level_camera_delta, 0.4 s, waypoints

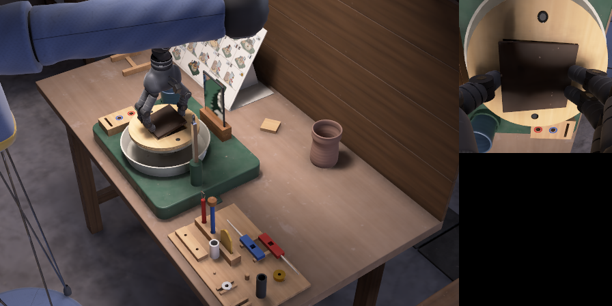R -193 1171 1522, -2 100 -1, -83 -2 -56, 85, tips 0 -56 177, 15 52 178, -15 52 178. Base. Camera 2106, 0 65 76, 100 0 0

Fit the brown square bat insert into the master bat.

R499504500500501500486t500510500i500490499m500491499 B500500500
